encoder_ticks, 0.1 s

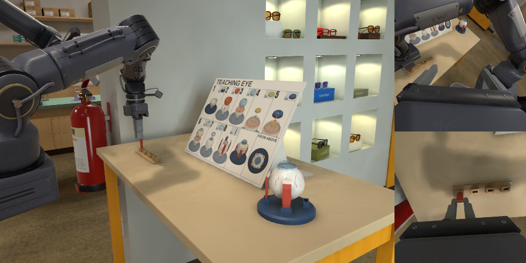R joints -2 71 40 68 119 -72 74, 559 9 850, 0 -1 -100, -35 -94 1, 16. L joints -9 12 -3 118 46 55 90, 370 32 1071, 1 -82 -57, -92 -23 32, 110. Torso joints 514. Base. Camera -157 -869 1103, 75 63 -22, 63 -77 -3
2025,2859,2501,2819,3401,1225,2893,16,1947,2180,2013,3396,2567,2672,3074,110,514,0,0,2048

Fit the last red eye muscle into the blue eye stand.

2039,2822,2519,2822,3415,1193,2837,10,1946,2180,2013,3396,2567,2672,3074,110,514,0,0,2048
